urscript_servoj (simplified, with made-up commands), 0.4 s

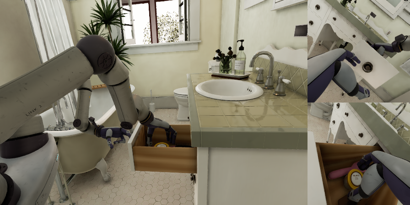R joints -27 68 102 -126 31 132, 556 124 70, 0 -1 -100, 98 21 0, 88, tips 17 -1 137, 27 103 138, 5 104 138, -17 104 134. L joints 52 64 136 -77 -69 43, 386 231 51, 21 -94 -25, -98 -22 0, 87, tips 16 0 137, 27 -103 138, 5 -103 138, -11 -31 88. Camera 345 -586 527, 25 91 -33, 95 -29 -7
right: servoj([-0.4756, 1.1809, 1.7758, -2.2011, 0.5333, 2.3032])
right: rq_move(43)
right: set_thumb([0.017, -0.001, 0.137])
right: set_index([0.027, 0.103, 0.138])
right: set_middle([0.005, 0.104, 0.138])
right: set_ring([-0.017, 0.104, 0.134])
left: servoj([0.8993, 1.1193, 2.3799, -1.3517, -1.2104, 0.7425])
left: rq_move(46)
left: set_thumb([0.016, 0.000, 0.137])
left: set_index([0.027, -0.103, 0.138])
left: set_middle([0.005, -0.103, 0.138])
left: set_ring([-0.011, -0.031, 0.088])

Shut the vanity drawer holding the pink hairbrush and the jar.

right: servoj([-0.5381, 1.0507, 1.8120, -1.9831, 0.4994, 2.1223])
right: set_middle([0.005, 0.105, 0.138])
right: set_ring([-0.016, 0.104, 0.134])
left: servoj([0.8620, 1.1187, 2.3753, -1.3196, -1.2219, 0.7510])
left: set_ring([-0.011, -0.031, 0.087])
